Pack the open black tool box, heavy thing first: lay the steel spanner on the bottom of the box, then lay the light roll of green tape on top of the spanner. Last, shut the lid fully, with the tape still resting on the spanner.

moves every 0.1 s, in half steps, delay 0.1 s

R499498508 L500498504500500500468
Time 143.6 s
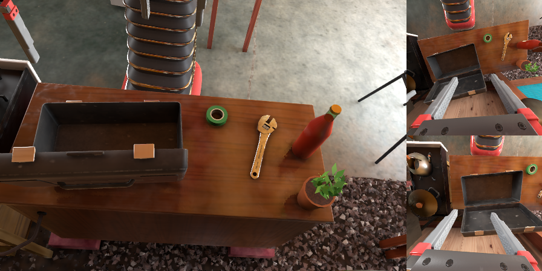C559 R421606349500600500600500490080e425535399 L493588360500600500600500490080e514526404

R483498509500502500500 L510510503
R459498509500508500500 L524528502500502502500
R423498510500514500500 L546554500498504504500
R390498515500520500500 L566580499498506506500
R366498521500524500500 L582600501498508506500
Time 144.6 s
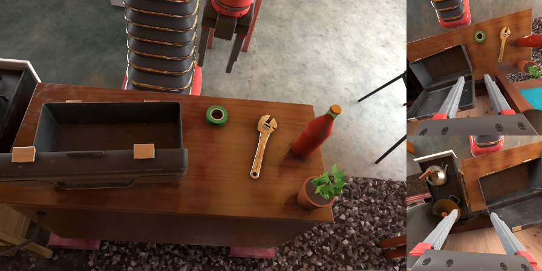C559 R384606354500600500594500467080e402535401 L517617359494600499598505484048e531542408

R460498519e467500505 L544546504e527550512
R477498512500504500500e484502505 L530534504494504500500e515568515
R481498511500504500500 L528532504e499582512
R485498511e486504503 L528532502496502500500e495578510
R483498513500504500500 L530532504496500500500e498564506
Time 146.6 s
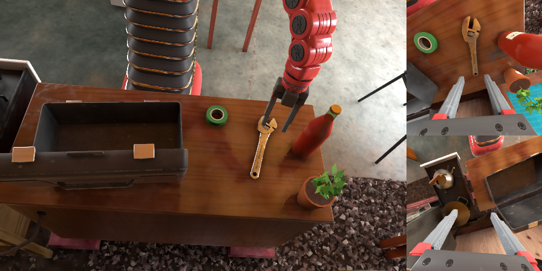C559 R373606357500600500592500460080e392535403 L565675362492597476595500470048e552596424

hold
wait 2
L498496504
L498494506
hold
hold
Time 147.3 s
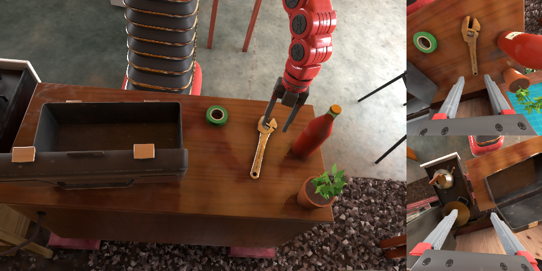C559 R373606357500600500592500460080e392535403 L565674362492597475595500470048e551596424

L498496504
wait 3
R502504506e500510498 L498502504e502504498
R502518506e500522498 L500516504e502518498
R502536506e500540498 L500536504e504534498
R500554506e500554498 L500554502e506546496
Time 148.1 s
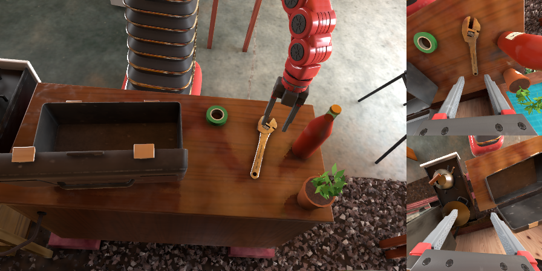C559 R373608357500600500592500460080e392538403 L565676362492597476595500470048e551599424

R500558506e500558498 L498558502e506550496
R500556506e500556498 L498554502e504550496
R500550506e498552498 L500546502e502548498
R502546506e498550498 L500542502e502546498
R502546504e498550498 L500544502e504546498
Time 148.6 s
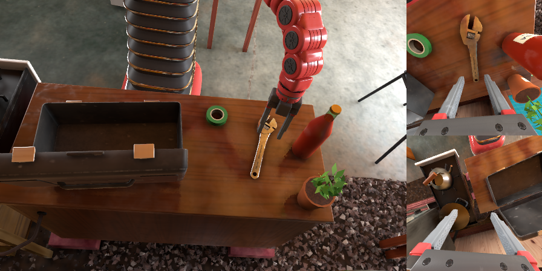C559 R373620358500600500592500460080e392549403 L564687362492597476595500470048e552609424

R502540504e496546500 L500540502e502546498
R500528504e496534500 L500526502e500536498
hold
L498502502
L498500504
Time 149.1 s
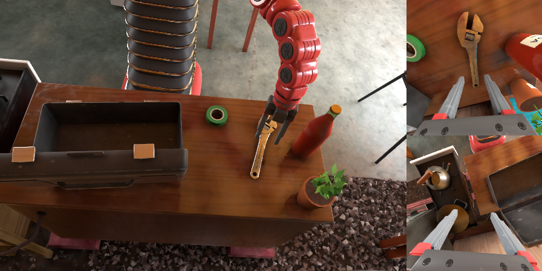C559 R373626357500600500592500460080e392555403 L565694362492597475595500470048e551616424

hold
hold
L500522504
L500544504
L502568506
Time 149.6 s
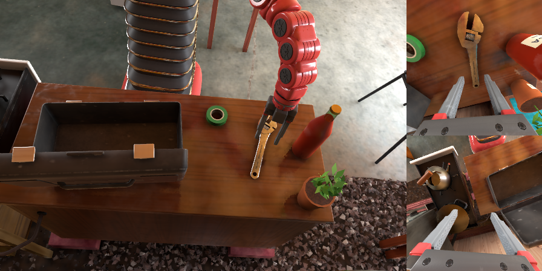C559 R373626357500600500592500460080e391555403 L564696362492597476595500470048e552617424

R502498506 L504572504
L502566506498498500500
L502548504
L500528502
hold
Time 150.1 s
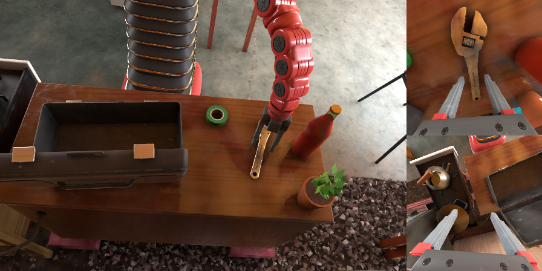C559 R373626357500600500592500460080e392555403 L565709363492597475596500471048e556619421

hold
hold
hold
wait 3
L498496506
hold
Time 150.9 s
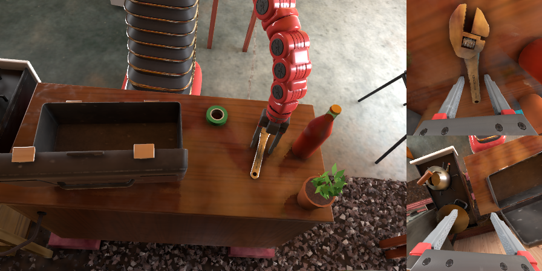C559 R373626357500600500592500460080e392555403 L565710362492597475596500471048e555619421

hold
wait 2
L498498504500500500460
L498498504500500500460
L498498504500500500460
hold
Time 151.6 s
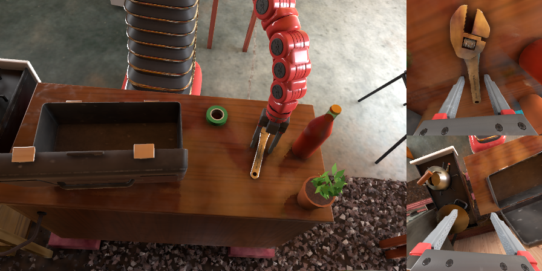C559 R373626357500600500592500460080e392555403 L565711363492597475596500471033e555620421

L498496504500500500467
hold
L500496502
Le490512501
hold
Le480526504
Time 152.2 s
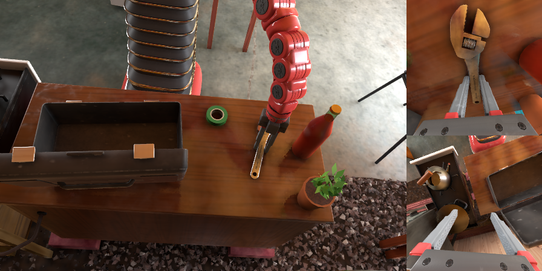C559 R373626357500600500592500460080e392555403 L565711363492597475596500471024e554621422

L500496502
L496488502
L496468502
L484444503500504500500
L462414499498510500500
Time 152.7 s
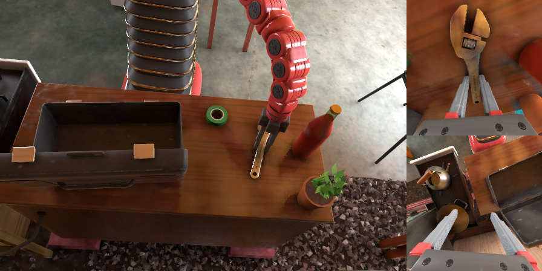C559 R373626357500600500592500460080e392555403 L565710363492597475596500471024e551625423

L430400496498516500500
Re498502502 L398396492498522500500e406480490
L374404492498526502500
L360410489498528502500
L352420490500530502500
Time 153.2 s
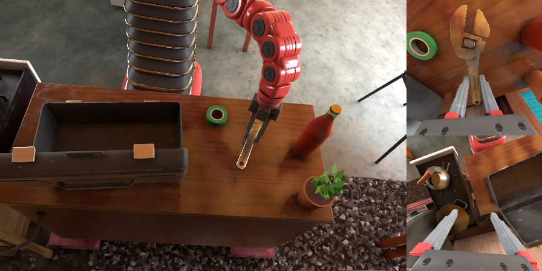C559 R373627357500600500592500460080e392555403 L548690362489596474591499459024e530624423

L348428490500532502500
L344436492500532500500
Re498504502 L342446491500534498500e397460486
Re500504500 L338456495502534496500e399456488
L336466495504534494500e407458484
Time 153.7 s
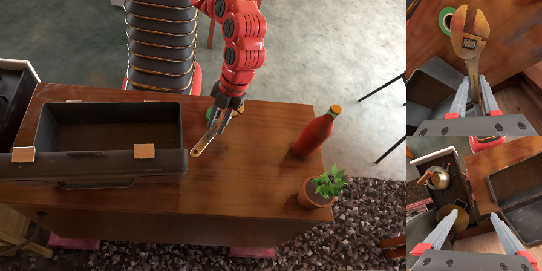C559 R373627357500600500592500460080e392555403 L520678360484596477581500441024e512619421

L336478497505536492500e417464485
L338490497505536490500e427470486
L340502497505538490500e441474479
L340518499505540492500
L350542500504542496500
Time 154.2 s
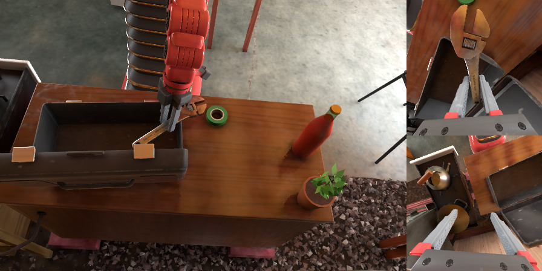C559 R373626357500600500592500460080e392555403 L483675358485598486561498421024e492611417

L368570497502544502500
L393598503501542508500
L429614506499534512500
L457616505499526514500
L480602502499518510500
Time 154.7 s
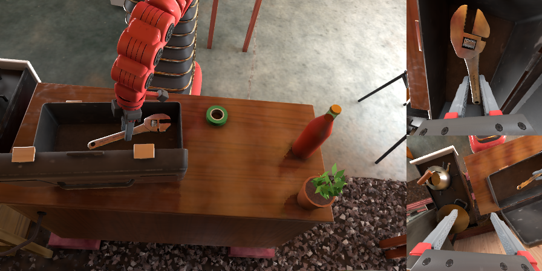C559 R373627357500600500592500460080e392555403 L459691357481598492537499407024e492609408

L492582499498510506500
L502558500e467522483
L506540504e465506487
L506518504e471494492
hold
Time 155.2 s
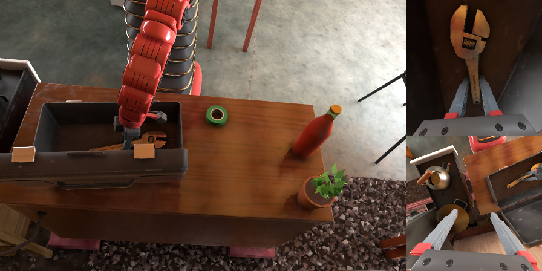C559 R373627357500600500592500460080e392555403 L457710358475597493528501404024e486614402

hold
hold
hold
hold
hold
L504496506500500500540
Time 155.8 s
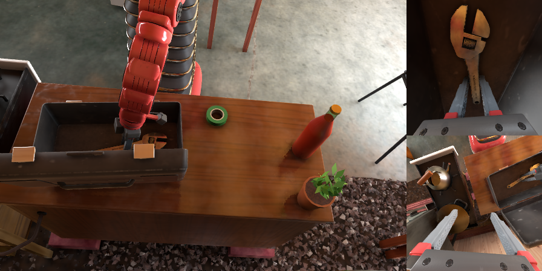C559 R372627357500600500592500460080e392555403 L457710358476597493529500404024e485613402

L504496504500500500540
L502496504500500500540e501518510
L502496504500500500540e499516510
L502494504498500500539e500504500
Le500504502
Le502506502
